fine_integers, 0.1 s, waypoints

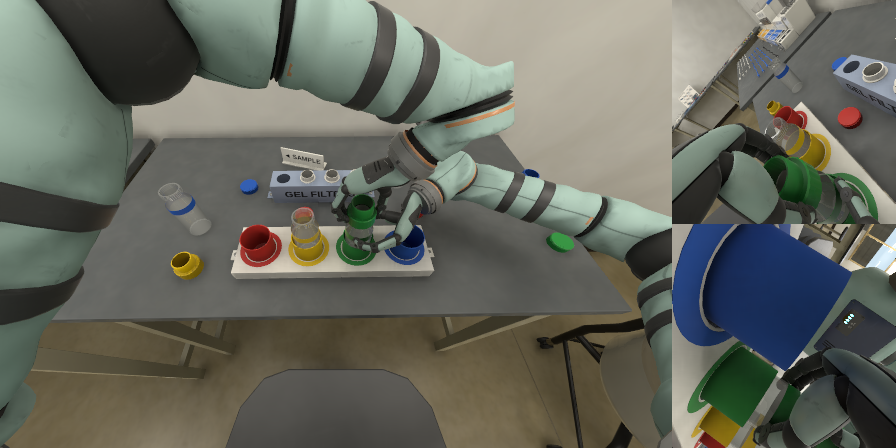R 411 -49 92, 10 95 -29, -99 11 0, 41, tips 13 13 105, 17 67 105, 3 67 105. L 412 -43 147, 0 0 -100, 10 -99 0, 42, tips 13 -9 104, 17 -64 105, 3 -64 105. Base. Head 0 43. Camera 173 -2 441, 59 0 -81, 0 -100 0
41061,-4887,9153,-13308,14841,9881,4137,1257,1263,10473,1715,6655,10539,279,6667,10536,41185,-4263,14654,31341,1638,-36,4190,1283,-946,10441,1748,-6405,10495,337,-6386,10535,0,0,0,0,7511

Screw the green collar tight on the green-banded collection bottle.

41043,-4845,9215,-13440,14805,9972,2714,1486,4469,9551,1679,4481,10038,323,5401,10226,41327,-4346,14497,30148,-8808,-46,2759,1472,-3908,9748,1709,-4441,10017,372,-5268,10244,-6,1,-2,50,7493
